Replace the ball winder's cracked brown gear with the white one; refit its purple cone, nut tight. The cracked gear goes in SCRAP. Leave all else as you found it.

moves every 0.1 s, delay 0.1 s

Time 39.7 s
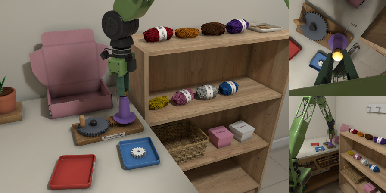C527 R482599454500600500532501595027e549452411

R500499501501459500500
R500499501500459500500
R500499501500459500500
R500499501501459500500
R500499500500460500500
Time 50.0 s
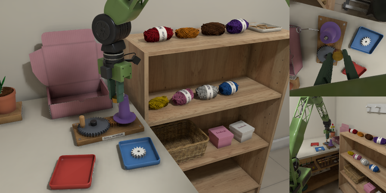C527 R476600441500600500569500428027e546452404

R491520478500536501500
R492521479500537500500
R492522480500537500500
R491522480500537500500
R492522481500537500500
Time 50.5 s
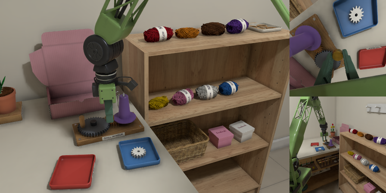C527 R471612429500600500508500400027e536456400

R493524482499536500500
R494524485499533501500
R495522488500528501500
R497520492500518500500
R498518496500509500500
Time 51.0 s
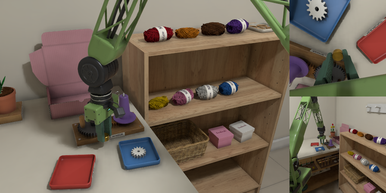C527 R468624421500600500450500413027e527463398

R500517499500504500500
R500516499
R500510500
hold
hold
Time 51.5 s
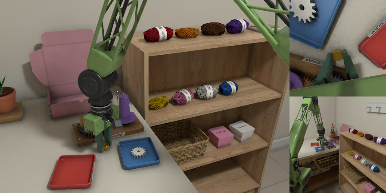C527 R468632421500600500446500416027e521468400

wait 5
R500501500500500500511
hold
hold
hold
R500495500
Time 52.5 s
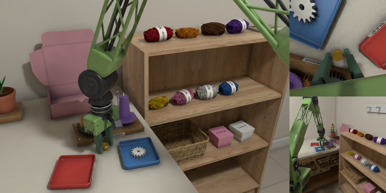C527 R468632421500600500446500416038e521468400

R500486500
R501479502500504500516
R502477505500510500500
R504476510500518500500
R506473514500527500500
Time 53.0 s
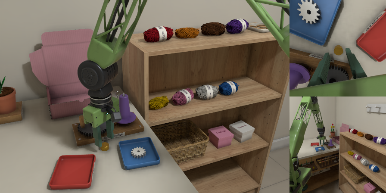C527 R468624422500600500440500420050e526464398

R507471518500535500500
R508473520500539500500
R508474521500540500500
R509474521500540500500
R509475522500540500500
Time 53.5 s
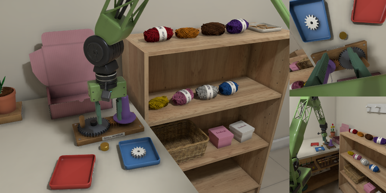C527 R472610431499600500404500472054e537456401

R509476523500541500500
R509477524500541500500
R511478525500540500500
R510482524500540500500
R509487522500540500500
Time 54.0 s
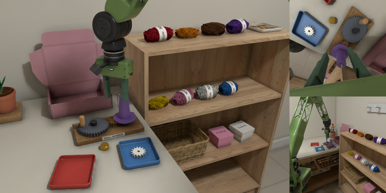C527 R477597444499600500411499546054e548450404

R507492519500538500500
R506498516500534500500
R504506511500526499500
R503513507500516500500
R501521504500508500500
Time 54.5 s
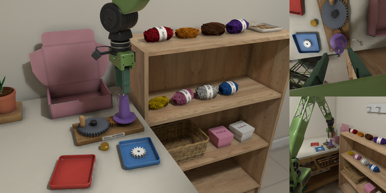C527 R481594453500600500457500590054e551450408

R501528501
R500530500
R500524500
R500514500
hold
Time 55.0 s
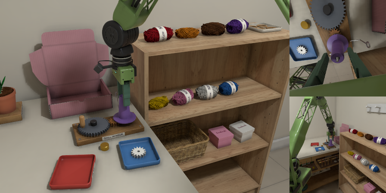C527 R482607454500600500464500593054e545456413

hold
R500500500
hold
hold
R500500500500500500460
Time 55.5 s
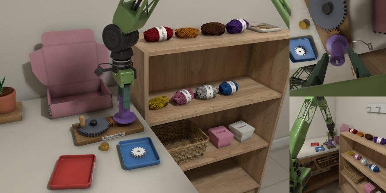C527 R482609454500600500464500593054e544457414

R500500500500500500460
R500500500500500500460
R500500500500500500460
R500500500500500500490
R500500500500500500490
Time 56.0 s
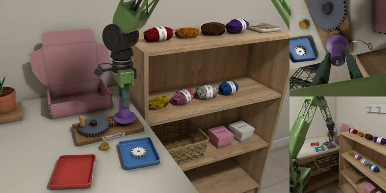C527 R482609454500600500464500593036e544457414

R500498500500500500490
R500493500
R500485500
R500474500
R500464500
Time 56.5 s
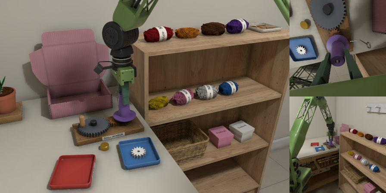C527 R482606454500600500464500593035e545455413

R500458500
R500458500
R500461499
R500466496
R499477487
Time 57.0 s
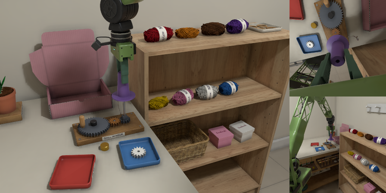C527 R482585454500600500464500593035e556446406

R498489475
R498501463
R498508454
R497515450
R496519450
